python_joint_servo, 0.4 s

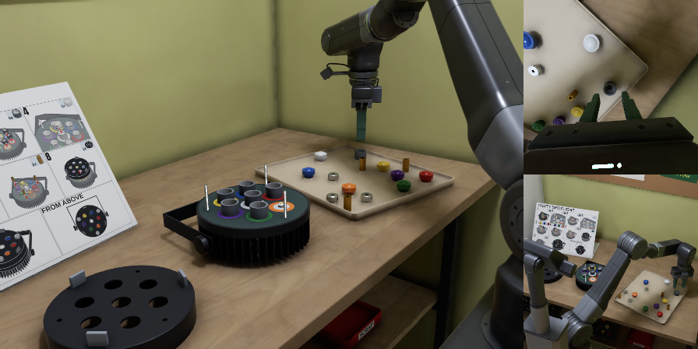R joints 30 52 53 0 76 -60, 589 -376 75, 0 0 -100, 50 -87 0, 40. Torso joints 401. Base. Camera -49 677 414, 64 -69 -34, -74 -67 -4
arm.servo_j([0.517, 0.902, 0.919, 0.001, 1.319, -1.042])
arm.gripper.move(0.040)
torso.move(0.401)
base.move(0.000, 0.000, 0.000)

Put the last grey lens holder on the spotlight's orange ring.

arm.servo_j([0.515, 0.902, 0.929, -0.001, 1.304, -1.038])
